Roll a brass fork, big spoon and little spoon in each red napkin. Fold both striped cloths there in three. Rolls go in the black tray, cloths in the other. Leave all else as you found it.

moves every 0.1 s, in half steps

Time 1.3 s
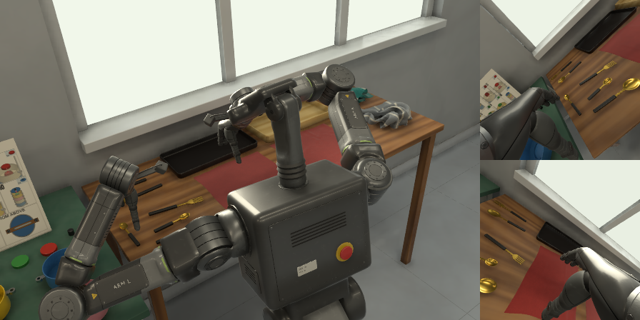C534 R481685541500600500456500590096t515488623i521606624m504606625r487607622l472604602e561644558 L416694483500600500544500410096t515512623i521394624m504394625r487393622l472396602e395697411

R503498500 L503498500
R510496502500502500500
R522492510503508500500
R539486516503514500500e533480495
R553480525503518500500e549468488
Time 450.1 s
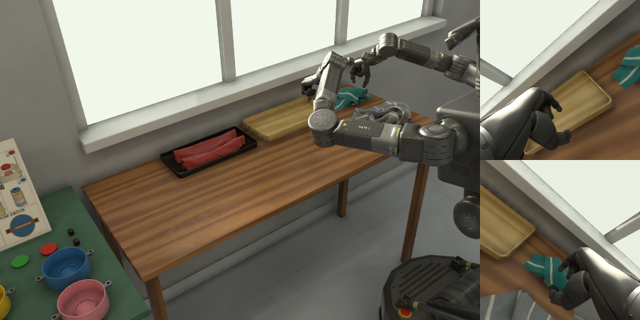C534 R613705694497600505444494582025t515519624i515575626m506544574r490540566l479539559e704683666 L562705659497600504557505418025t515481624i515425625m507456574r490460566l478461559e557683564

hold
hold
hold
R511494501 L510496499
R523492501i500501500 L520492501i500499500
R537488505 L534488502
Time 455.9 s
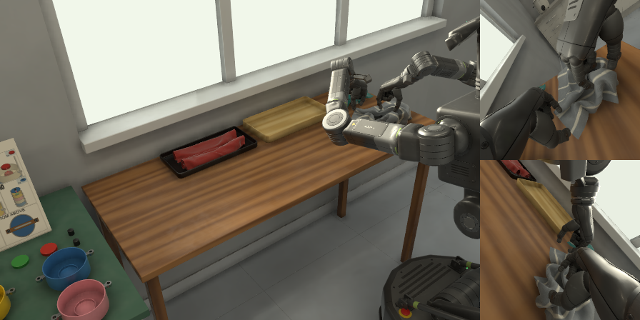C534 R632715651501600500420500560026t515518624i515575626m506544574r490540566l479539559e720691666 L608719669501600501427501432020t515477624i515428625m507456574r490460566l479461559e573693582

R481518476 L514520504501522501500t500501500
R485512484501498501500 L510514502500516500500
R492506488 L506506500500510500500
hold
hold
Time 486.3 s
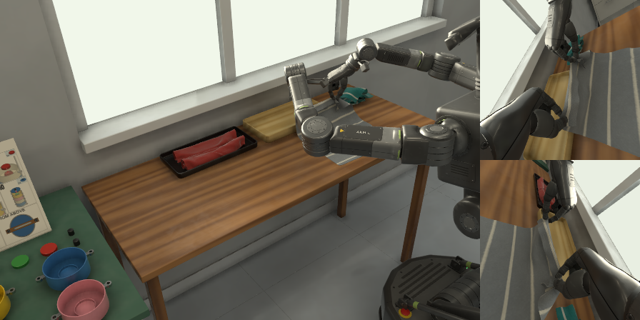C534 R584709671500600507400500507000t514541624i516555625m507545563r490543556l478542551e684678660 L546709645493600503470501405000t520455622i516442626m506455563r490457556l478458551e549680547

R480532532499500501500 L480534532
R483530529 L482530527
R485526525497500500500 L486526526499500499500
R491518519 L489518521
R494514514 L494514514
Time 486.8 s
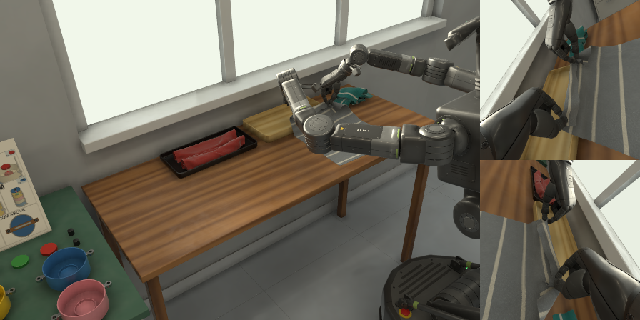C534 R579717677500600505400500507000t514541624i516555625m507545563r490543556l478542551e678681656 L541717652495600502470501405000t520455622i516442626m506455563r490457556l478458551e552683555

R498508507 L498506507
hold
hold
hold
L501496499
R503498500t502508498i502490497m500500501r500500501l500500501 L500496500t497497499i502512496m500500501r500500501l500500501
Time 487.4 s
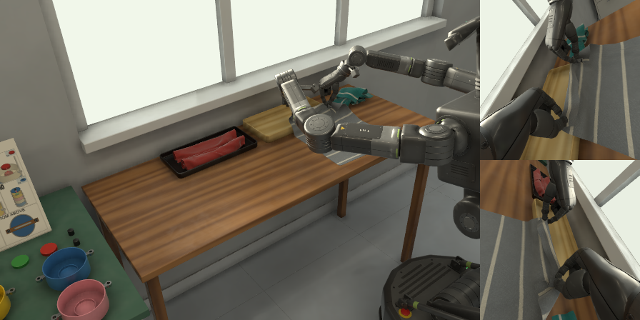C534 R579718678500600505400500507000t514541624i516555625m507545563r490543556l478542551e677682656 L541718653495600502470501405000t520455622i516442626m506455563r490457556l478458551e553683556

R501498504t502502499i501495498m500498503r500499502l501498502 L499498501t496502500i501507498m500501505r500501502
R501498507t501494500i499504500m500498508r500499505l500499504 L498498504t495511502i499498500m500501510r500501505l501502505
R502498509t501491500i499507500m500499509r500498505l500498505 L497498503t496512502i499495500m500500507r500502505l501503508
R505498509t501492501l500499504 L497498503t497511501i499494500m500500503r500501504
R504498507t500491501i499508501m499501504r500500502 L497498503t499509501i499492500m500500502
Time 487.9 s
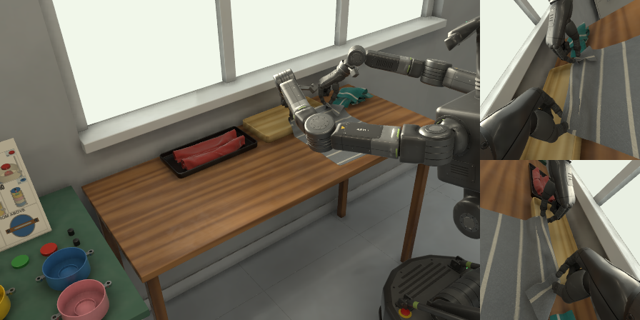C534 R579718680500600505400500507004t515533624i516561625m507543572r490541562l478539556e676682655 L539718654495600502470501405005t515467624i515439625m507456571r490459562l479461558e553683557

R503498506t500495500i499505500r500500502l501500502 L497498503t500504500i500496500m500500502r500500502
R501500507t500492500i499508500m500500501r500500502 L497498503t500507500i500493500r500500502
R503498506r500500502l501500502 L499498501i500495500m500500502
Ri500504500r500500502 L501498501t500504500r500500502
hold
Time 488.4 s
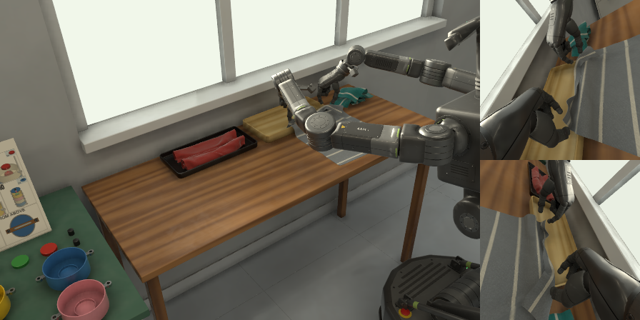C534 R578719682500600505400500507017t515524624i515570625m506544574r490541564l479539559e676681655 L538718655495600502470501405017t515476624i515431625m507456574r490459564l479461559e554683559

Rr500499501l500500501
Rr500499501 Lr500501501
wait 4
R504490502500502500500t500499500i500501500 L501488499500498500500t500501500i500499500
R506480503499506501500t500497500i500503500 L500480500500494500500t500503500i500497500
R507464507499508501500 L497466500500492500500
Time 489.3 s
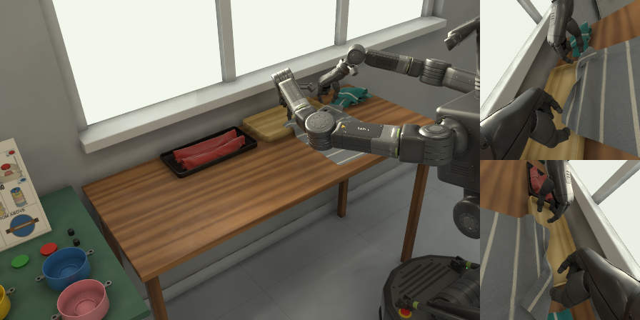C534 R579717682500600505400500508019t515523624i515571625m507544574r490540566l479539560e676681655 L538717655495600502471501404019t515477624i515429625m507456574r490460566l479461559e554682559

R510456508500510500500 L497460500500490500500e503474506
R514450506500514500500t500497500i500503500 L499450496500488500500t500503500i499497500
R521450500500518500500 L503448489500484500500i500498500
R533456489499524501500i500503500 L513456475500480497500t500503500i500497500
R542466478499528501500t501498500e551484527 L520466466500476497500
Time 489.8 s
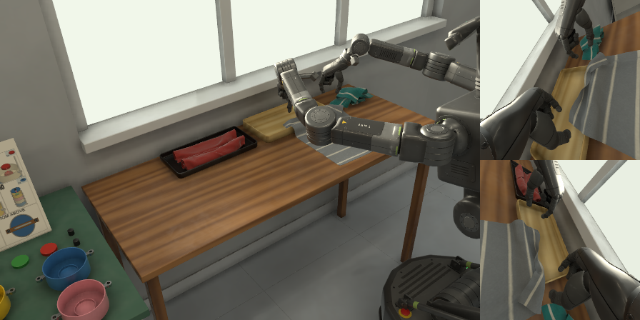C534 R582706683500600504402499522025t515519624i515575625m507544574r490540566l479539560e680675657 L538707653496600502483501401025t515481624i515425625m507456574r490460566l479461559e553677556

R547476468497530503500 L526472457500474497500
R550480466497528503500t500498500i500501500 L531476456500474497500t501501500i500499500
R548480467497526503500 L529480455500476497500
R548482467499528501500i500501500 L529484455500476497500t500501500i500499500e487490453
R546482467499528501500 L528482456500476497500t500501500
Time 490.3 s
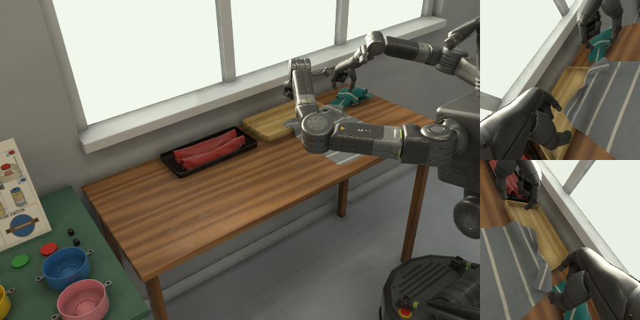C534 R594701675499600503411498545028t515517624i515577625m506543574r490540566l479539560e693673663 L544701642498600502505502400028t515483624i515424625m507456574r490460566l479461559e548675542

R547482466496528501500t500499500i500501500 L528482456500476497500t500502500i500499500
R547482466496526501500 L529484455500476497500i500499500
R546486464497526500500 L531486453500476497500t500501500
R542492460497526500500e518486502 L532488455500476497500
R540496455497526500500 L532492455500478497500
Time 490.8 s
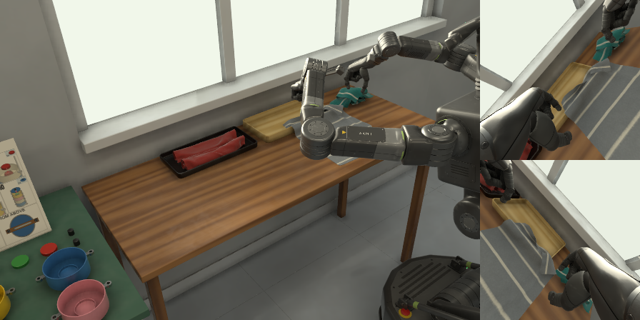C534 R604698666498600501424498565029t515516624i515577625m506543574r490540566l479539560e700670665 L551698631500600502526502403030t515484624i515423625m507456574r490460566l479461559e546673532

R539500454499524499500 L531500456499478499500
R538504455499522499500 L532504455497480500500
R535504455499522499500 L532504455497480500500
R536504454499522499500 L532502455500480500500
R533502454500522500500 L529502458500482500500
